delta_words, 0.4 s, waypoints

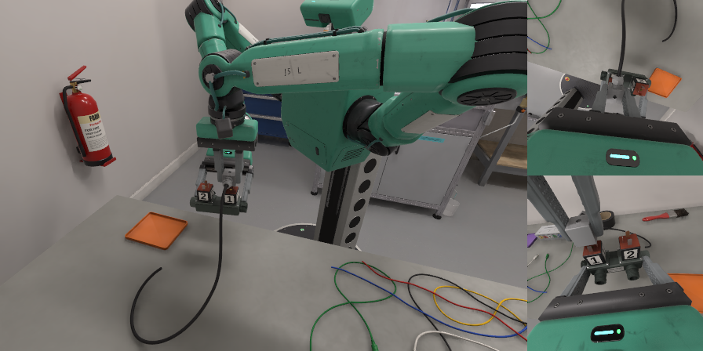R -87 387 522, -11 47 -87, -99 -1 12, 100. L -61 313 494, 0 100 -1, -99 1 12, 27. Camera 547, 2 53 85, 100 -3 0

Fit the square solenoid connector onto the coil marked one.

R up 1 tipaway 0 close 10 L right 1 down 3 near 1 tipnear 1 ccw 1 close 27
